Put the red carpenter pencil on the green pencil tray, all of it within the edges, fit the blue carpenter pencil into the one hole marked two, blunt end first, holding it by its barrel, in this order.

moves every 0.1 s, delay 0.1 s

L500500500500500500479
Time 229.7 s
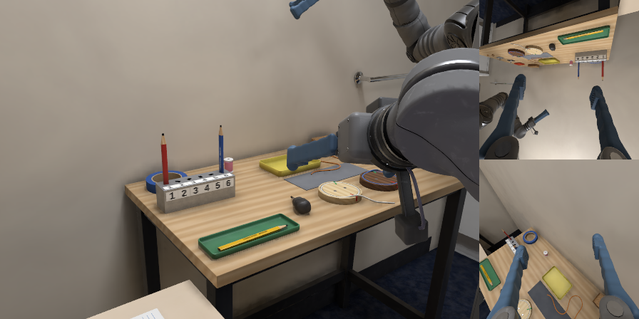C521 R538497543420557515509487599124e640522559 L538551384490547588401490494124e600562282

L494501506500499500500
L484503516501497500460
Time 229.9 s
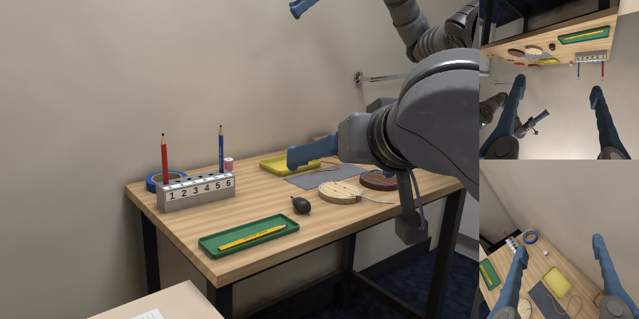C521 R538497543420557515509487599124e640522559 L538551384490547588401490494124e600562282

L471506529501495499460
L460508540501492499460
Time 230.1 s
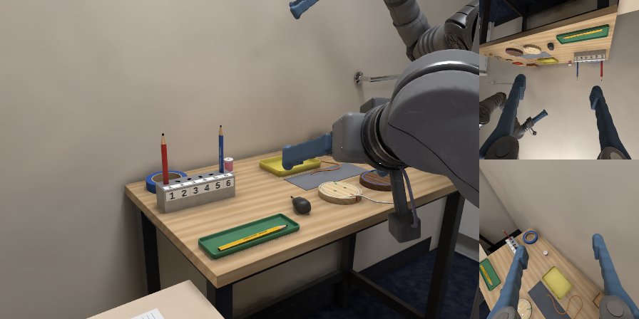C521 R538497543420558515510487599124e640522559 L534552388488547588401490492110e597564285

L453509547501491499460
L449510550501490499460e460517547
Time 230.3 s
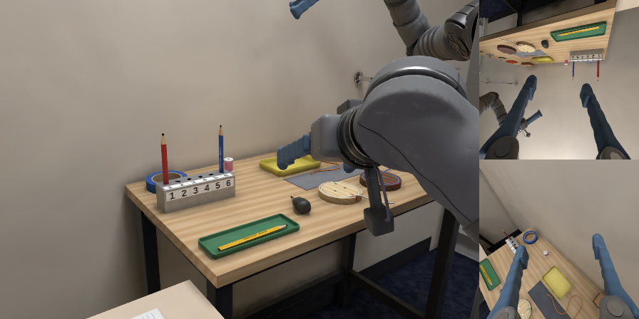C521 R538497543420558515510487599124e640522559 L528553393486546587401491489084e594565287

L448511552502489499460
L448511552502489499460
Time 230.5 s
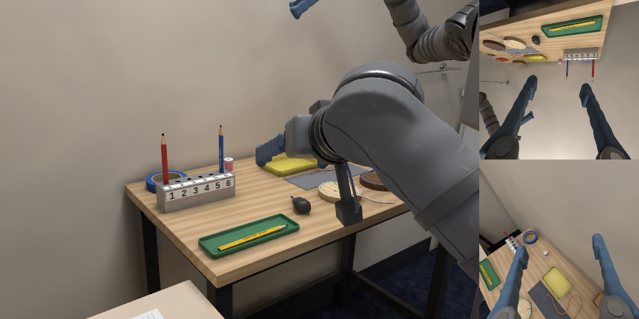C521 R538497543420558515510487599124e640522559 L520555401482546587402492484081e587567294

L448511553502489499469
L448511552502489499500
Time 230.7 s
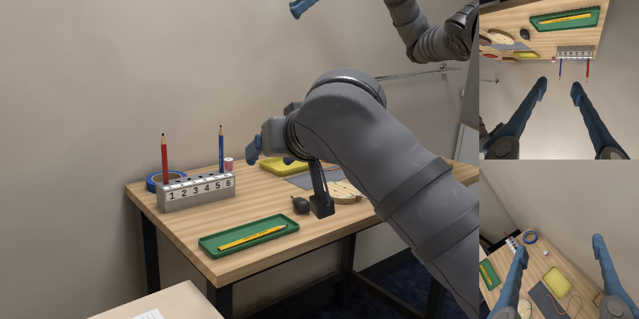C521 R538497543420558515510487599124e640522559 L512556410477545586403493478042e581570303

L448512553501489499500
L448512553501489499500
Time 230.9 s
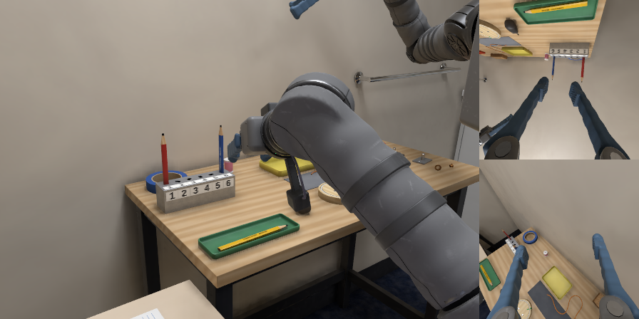C521 R538497543420558515510487599124e640522559 L502559420472544585404495471042e573571315

L448513553501488499500e477503559
L448513552502488499500e480502561
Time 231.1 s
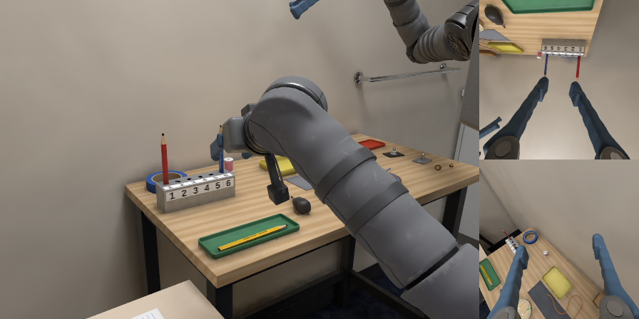C521 R538497543420558515510487599124e640522559 L493561429468544584406496466042e569571324

L450514552502488499500e483500562
L450514552502489499500e484495561
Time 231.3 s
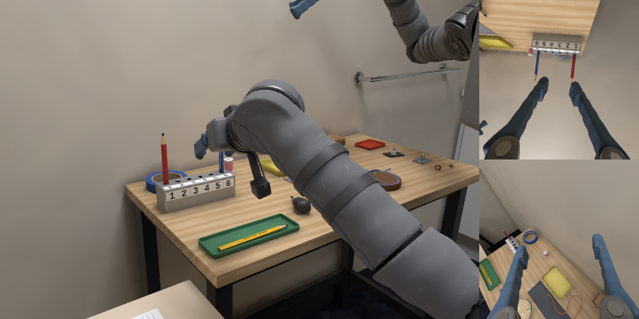C521 R538497543420558515510487599124e640522559 L485563437463544582408497460042e566571334

L451516553501489499500e485492563
L451517554501489499500
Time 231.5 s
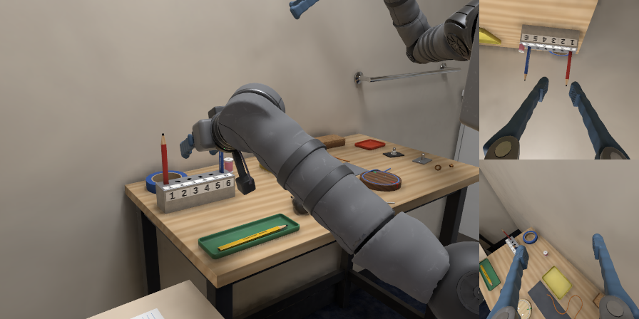C521 R538497543420558515510487599124e640522559 L477565446459543581410498456042e563570344

L456517549501489499500
L464516542501491499500
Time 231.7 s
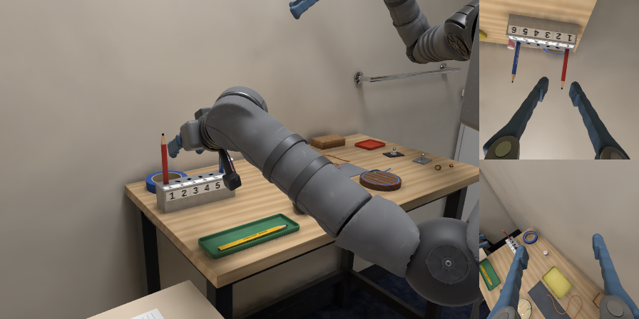C521 R538497543420558515510487599124e640522559 L471567452456543579412499452042e562569349

L476512529501493500500e494489532
L487508516
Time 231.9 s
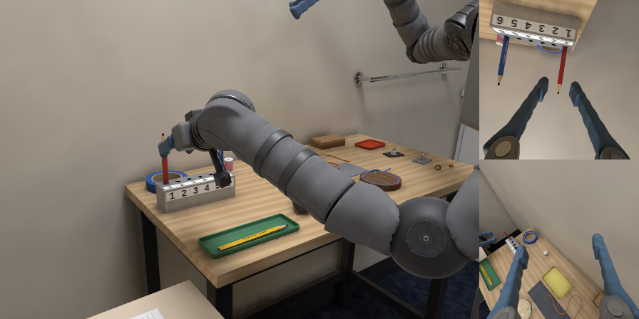C521 R538497543420558515510487599124e640522559 L465570460453543577415500448042e559565361

hold
hold
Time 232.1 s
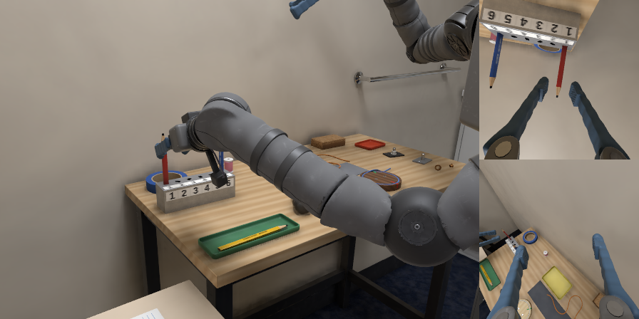C521 R538497543420558515509487599124e640522559 L464571462451542576416500446042e559564362

hold
hold
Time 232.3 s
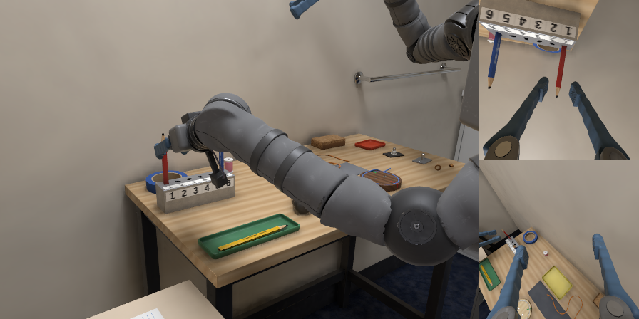C521 R538497543420558515509487599124e640522559 L464571462451542576416500446042e559564362

L495504507
L490508515500501500483e492487512
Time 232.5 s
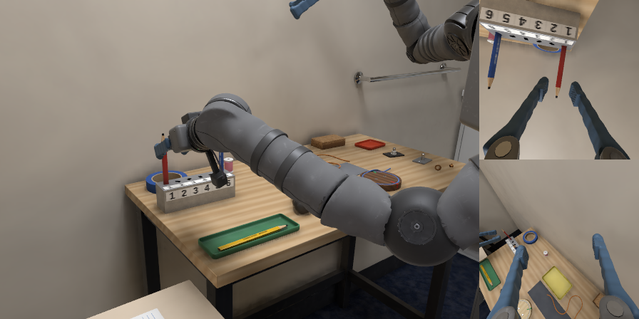C521 R538497543420557515509487599124e640522559 L464571462451542576416500446042e559564362

L486511521e488480515
L485512521500501500500e486477515
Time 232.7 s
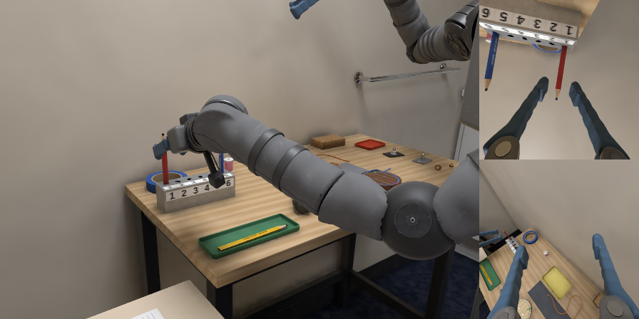C521 R538497543420558515510487599124e640522559 L461573465451542576416500446035e557561365

L488510517500501500500
L491507512
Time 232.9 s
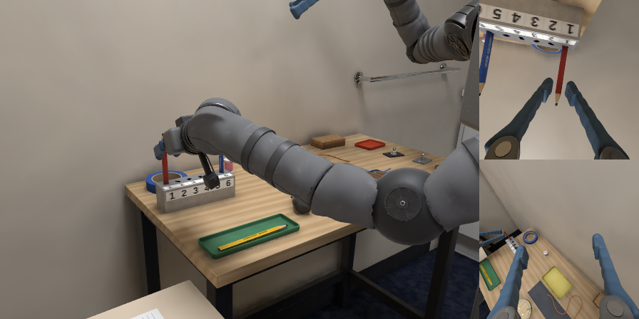C521 R538497543420558515510487599124e640522559 L459574468452542577415500447025e556559366

hold
L498501503
